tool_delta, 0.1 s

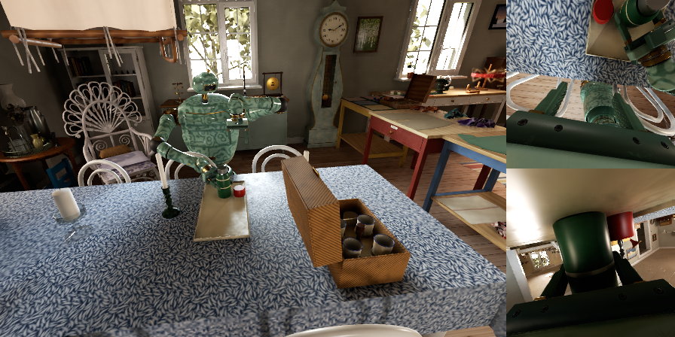R -165 611 1062, 68 23 -70, 72 0 70, 69. L -96 442 1244, -1 100 -1, -100 -1 -1, 78. Base. Camera 683, -1 44 90, 100 3 0

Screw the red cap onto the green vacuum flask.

R495500499500500500490 L500500500 B500500500
